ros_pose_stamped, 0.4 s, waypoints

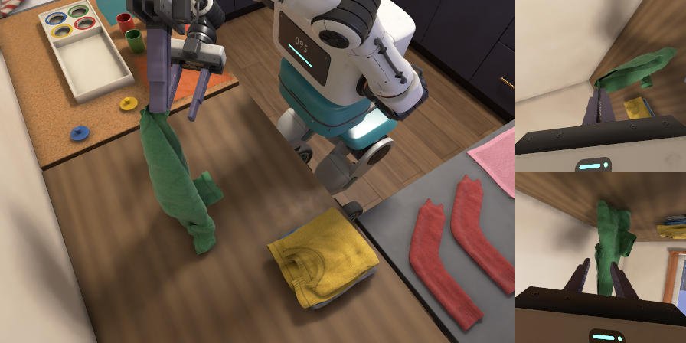R 488 17 235, 68 68 -27, -70 71 0, 50. L 542 144 409, 44 63 -64, -37 -52 -77, 4. Base. Camera 602 531 808, -27 -44 -86, -85 53 -1
right_pose: {position: {x: 0.4880, y: 0.0171, z: 0.2346}, orientation: {x: -0.303, y: 0.737, z: 0.230, w: 0.559}}
right_gripper: {position: 0.0498}
left_pose: {position: {x: 0.5417, y: 0.1443, z: 0.4092}, orientation: {x: -0.863, y: 0.273, z: -0.129, w: 0.406}}
left_gripper: {position: 0.0035}
base: {forward: 0.0000, left: 0.0000, turn_left: 0.000}

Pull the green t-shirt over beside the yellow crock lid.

right_pose: {position: {x: 0.4883, y: 0.0168, z: 0.2340}, orientation: {x: -0.302, y: 0.736, z: 0.230, w: 0.560}}
left_pose: {position: {x: 0.5416, y: 0.1439, z: 0.4086}, orientation: {x: -0.863, y: 0.272, z: -0.129, w: 0.405}}
left_gripper: {position: 0.0002}
